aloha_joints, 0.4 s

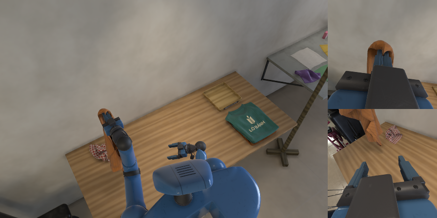R joints 31 3 117 65 -96 -60, 505 -236 1077, 56 71 -42, 79 -62 1, 83. L joints -21 65 122 -21 -100 -3, 620 89 1598, 100 -1 -4, -1 -100 0, 5. Torso joints 742. Base. Camera -344 293 2741, 55 -32 -77, -54 -84 -3
[-0.375, 1.143, 2.129, -0.372, -1.737, -0.048, 0.05, 0.540, 0.049, 2.043, 1.131, -1.678, -1.055, 0.88, 0.742, 0.000, 0.000, 0.000]

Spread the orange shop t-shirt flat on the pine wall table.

[-0.386, 1.210, 2.070, -0.381, -1.691, -0.049, 0.02, 0.548, 0.070, 2.011, 1.179, -1.693, -1.068, 0.92, 0.742, 0.000, 0.000, 0.000]
